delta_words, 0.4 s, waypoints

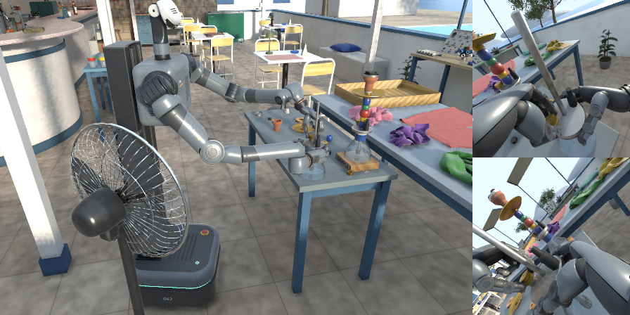R 346 646 1371, 1 9 100, 99 12 -2, 80, tips 16 -6 124, 28 98 124, 6 83 124, -16 87 121. L 339 605 1408, -6 97 -25, -98 -1 20, 19, tips 17 -28 123, 25 -62 124, 6 -64 124, -13 -41 62. Base. Camera 1492, -1 45 89, 100 1 0

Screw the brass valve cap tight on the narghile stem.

R right 2 down 4 near 2 tipaway 0 close 15t501520503i499478501m500499500r500500500 L right 3 away 1 ccw 5 open 3t500501500i500498500m500499500r500500502 B500500500
